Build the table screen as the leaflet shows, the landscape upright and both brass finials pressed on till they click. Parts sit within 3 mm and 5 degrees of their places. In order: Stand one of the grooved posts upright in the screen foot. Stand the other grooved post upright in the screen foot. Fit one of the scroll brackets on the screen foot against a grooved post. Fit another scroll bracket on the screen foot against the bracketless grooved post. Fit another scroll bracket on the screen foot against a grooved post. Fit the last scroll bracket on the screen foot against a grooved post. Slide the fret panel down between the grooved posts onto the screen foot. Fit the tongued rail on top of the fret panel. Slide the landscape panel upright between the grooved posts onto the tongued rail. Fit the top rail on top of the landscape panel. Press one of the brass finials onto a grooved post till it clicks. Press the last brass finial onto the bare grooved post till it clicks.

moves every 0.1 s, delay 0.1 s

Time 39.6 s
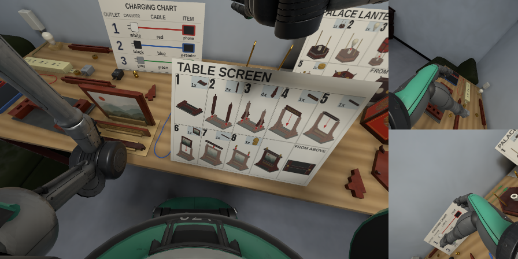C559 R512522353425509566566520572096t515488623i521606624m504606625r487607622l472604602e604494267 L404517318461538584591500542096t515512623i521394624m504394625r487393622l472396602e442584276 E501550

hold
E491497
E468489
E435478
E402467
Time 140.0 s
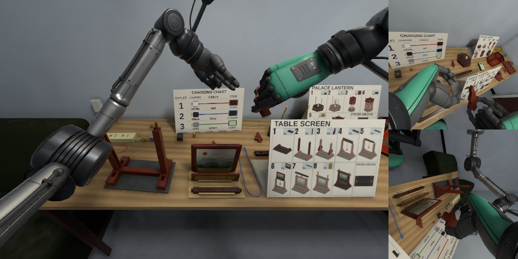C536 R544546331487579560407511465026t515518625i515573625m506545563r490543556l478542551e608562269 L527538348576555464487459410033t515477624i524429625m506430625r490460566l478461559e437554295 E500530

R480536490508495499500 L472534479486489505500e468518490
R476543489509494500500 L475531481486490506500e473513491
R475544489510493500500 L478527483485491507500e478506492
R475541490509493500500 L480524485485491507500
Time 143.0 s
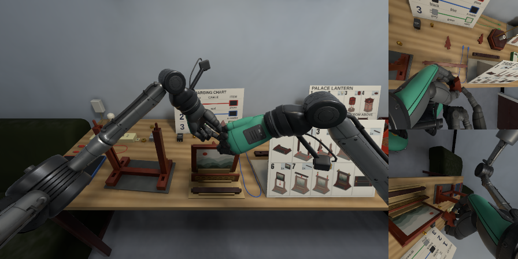C536 R525570326479565573412520457025t516519624i516573625m506545563r490543556l478542551e607577259 L523568332577552463515429431008t515465624i524442625m506442626r490460565l478461559e428567290 E500530

Rt500513498i500488498 Lr500500497
R500499499t500504499i500496499 Li498509497r500500497l501499498
Rt500499500i500501500 L499499500l501500498
R501498498t500499500i501501500 L498498501r500500497l500500498
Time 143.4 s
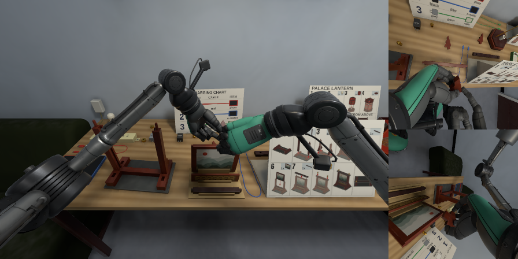C536 R525570326479565573412520457027t516518624i515574625m506545563r490543556l478542551e607577259 L523567332577552463515429431007t515464624i523442625m506443626r490460561l479460555e428566290 E500530

R501497496t500498500i501502500 L497497502r500500497l500500498
R502492491t500498500i500502500 L494495503500499500500
R505485486499501501500t500494500i500505500m500499502r500499501l500499501 L490492503500497501500t501482494r500499498l500499498
R509471483497504503500t500494500i500507500m500499505r500500503l500500503 L481488502501494504500
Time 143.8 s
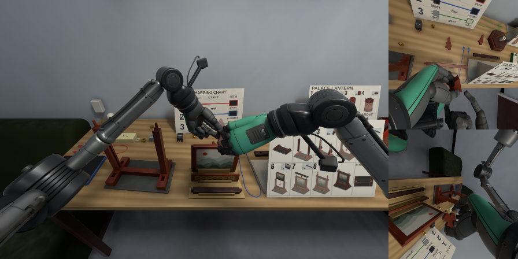C536 R526566323479565573412520457031t516515624i516578626m506545563r490543556l478542551e608576258 L520566333577553465517429432007t515464624i523442625m506443626r490460558l479460553e426565290 E500530

R512458484494507505500i499506500m500498507r500499505l500499504 L471486500501490506500
R513450491492510507500t499498500m500499507r500497505l501497504 L463484498501487508500r499499499l500499499
R513449499491513509500m500500506r500498505l501498505 L457484497501485509500
R513450503490514510500r500499504l500500503 L453486497502484509500e467480493
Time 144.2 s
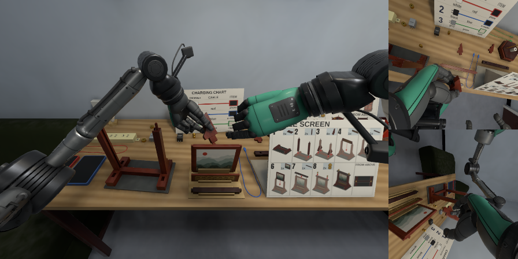C536 R532547319483571569405506469038t515511624i515583626m506543572r490540562l478539556e610568264 L505559333576561480537433435007t515464624i523442625m506443626r490459557l478458552e418561288 E500530

R514450503490513510500r500501503l500501503 L451490496502484510500r500499499e459470489
R513452502490513510500m500500501r500500502l501500502 L449495495502484511500e460471484
R513456502491514510500m500500501r500500502l501500501 L447498495502485511500e463475480
R514462503491514510500l501499501 L446503496502486511500e466480477
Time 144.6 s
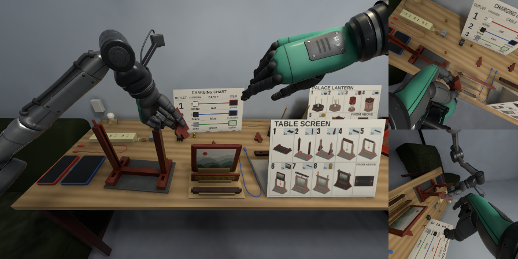C536 R538527319484578561401489489038t515511624i515583626m506543574r490541565l479540559e609558271 L483557332569572500561443445007t515464624i523442625m506443626r490458556l478458551e401550281 E500530

R514467503491513510500 L446507497501486511500e470487476
R514471503491513510500 L448511497502487511500e474493475
R514475503491514509500 L449515497502488511500
R514479503491514509500 L451519497502488511500
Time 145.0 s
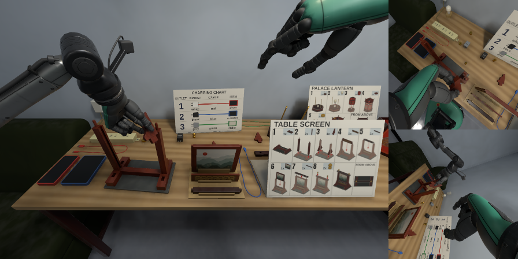C536 R544514321484584552404475511038t515511624i515583626m506544574r490541566l479539560e609550273 L460562332555582515578455457007t515464624i523442625m506443626r490458556l478458551e389547270 E500530

R514482503491513510500 L453524497503488512500
R514486503491513510500 L456530497503488512500
R514488503490513510500 L459533497504489512500
R514491503490514510500 L462537497504490512500
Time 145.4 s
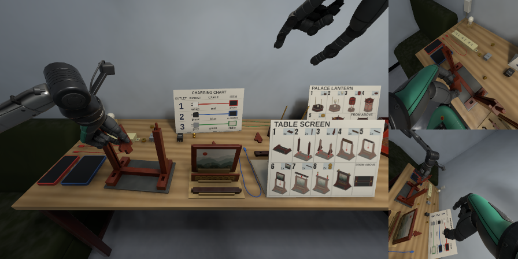C536 R550507322480589542415463537038t515511624i515583626m506544574r490541566l479539560e611547271 L438577331535589529592474471007t515464624i523442625m506443626r490458556l478458551e381548259 E500530

R514494503491514510500 L465540498504490511500m499512494r500499499
R514496503491513510500 L468543498504491511500
R514498503491513509500 L471545498504491511500
R515500503491513509500 L471546499504491511500
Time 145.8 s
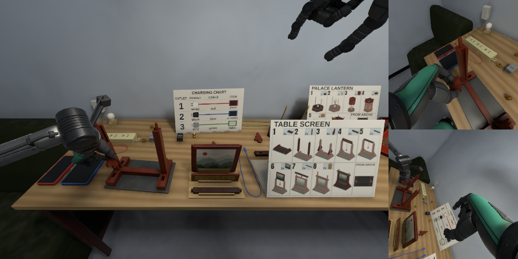C536 R555506323476591535428459556038t515511624i515583626m506544574r490541566l479539560e614546268 L425593330518591536598488482007t515464625i523442625m506443626r490457556l478458551e378551251 E500530

R514502502490513510500 L472544501504491511500
R514505502490513510500 L480536505503493508500
R514507503491514509500 L490526509501496504500
R515510503491514509500 L496515509501498502500
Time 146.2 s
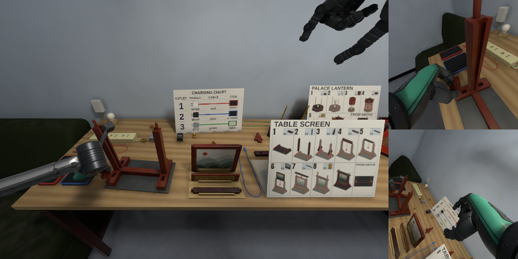C536 R561508323468591527447460574038t515511624i515583626m506544574r490541566l479539560e617548263 L415609333504591541600500491007t515464625i523442625m506443626r490457556l478458551e379556251 E500530

R515513503490513510500 L499508506
R514515502490513510500 L501503503
R514517502490513509500
R514520502491513509500e506512483 L500499501
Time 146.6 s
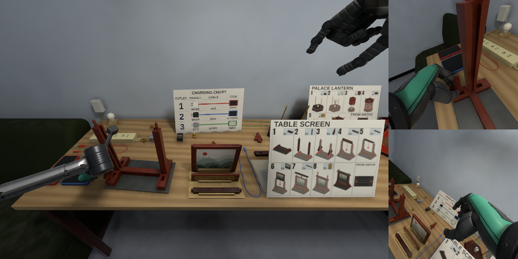C536 R567515324460589521469466589038t515511624i515583626m506544574r490541566l479539560e621551255 L415611334503591542600501492007t515464625i523442625m506443626r490457556l478458551e380557253 E500530

R514523503491513510500 Lt500482493
R514527503490513510500 L500500500
R514528503490513509500
R512527502492511508500
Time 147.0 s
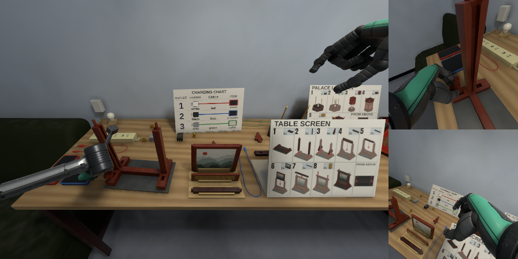C536 R573526325451585517492476597038t515511624i515583626m506544574r490541566l479539560e622558248 L415611334503591542600501492007t515465624i523442625m506443626r490457556l478458551e380557253 E500530

R510524501493509507500
R507519501494507504500
R505513501496505503500
R502506501
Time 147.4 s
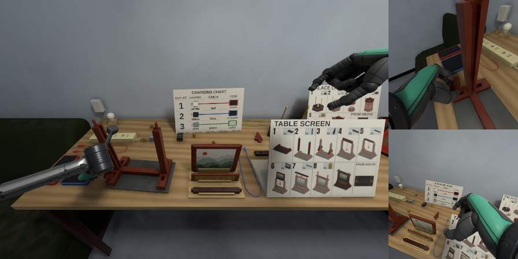C536 R577534326446582516505484599038t515511624i515583626m506544574r490541566l479539560e621565245 L415611334503591542600501492007t515465624i523442625m506443626r490457556l478458551e380557253 E500530

R500502500
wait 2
L500500501
L500500503501501501500
L500500505
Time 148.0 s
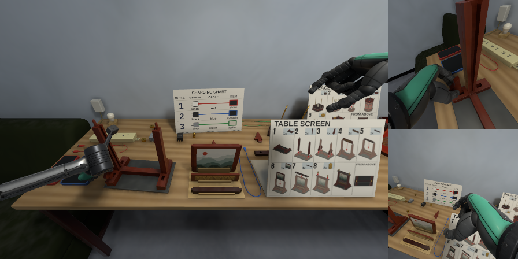C536 R577535326446582516505484599038t515511624i515583626m506544574r490541566l479539560e621565245 L415611335503591542600501491007t515465624i523442625m506443626r490457556l478458551e380557253 E500530

L500501506502501501500
L501501506502501502500
L501501505502501502500
L500501505502501501500
